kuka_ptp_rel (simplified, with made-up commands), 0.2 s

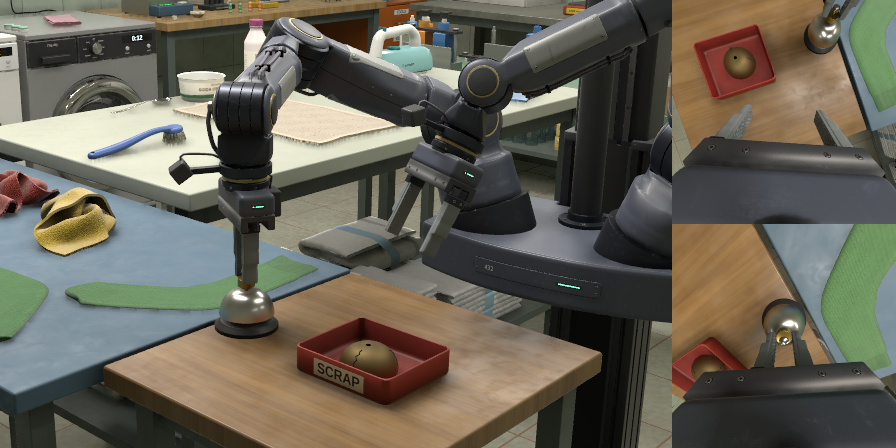R joints 22 58 51 62 -61 85 -120, 610 -234 81, 0 0 -100, -57 -82 0, 23. L joints -16 36 26 103 123 -40 44, 476 -55 132, 40 -24 -88, -52 -85 0, 90. Torso joints 450. Camera 1676 624 581, -79 -53 -30, -56 83 2

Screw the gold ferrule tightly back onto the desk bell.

R: PTP_REL {A1 0.02, A2 0.35, A3 -0.21, A4 -0.01, A5 -0.12, A6 -0.35, A7 0.01}
R: GRIP(12.1)
L: PTP_REL {A1 0.08, A2 0.06, A3 -0.01, A4 -0.04, A5 0.01, A6 0.02, A7 -0.09}
